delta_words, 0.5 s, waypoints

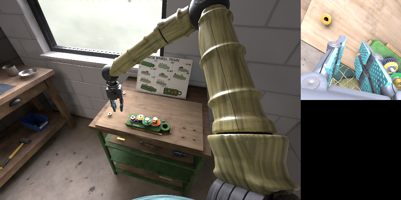R -198 557 602, 1 100 -1, 100 -1 6, 29. Base. Head -29 40. Camera 675, 0 64 77, 100 0 0

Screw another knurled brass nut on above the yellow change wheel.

R left 72 down 30 away 25 ccw 54 tipleft 1 B500500500 E500500
